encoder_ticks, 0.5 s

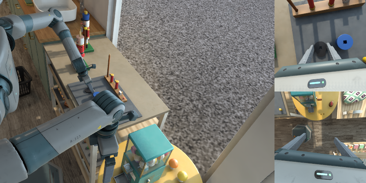R joints 3 116 7 117 118 -87 27, 408 -496 482, 0 0 -100, 0 -100 0, 128. L joints 74 54 -117 114 38 -58 94, 540 337 27, 33 7 -94, 21 -98 0, 57. Torso joints 896. Base. Camera 284 -872 1168, 35 66 -67, 93 -33 16
2087,3366,2128,3378,3388,1055,2357,128,2888,2666,713,3342,2479,1388,3122,57,896,0,0,2048

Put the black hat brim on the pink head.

2089,3366,2128,3379,3388,1054,2357,128,2959,2724,699,3398,2527,1374,3079,47,896,0,0,2048
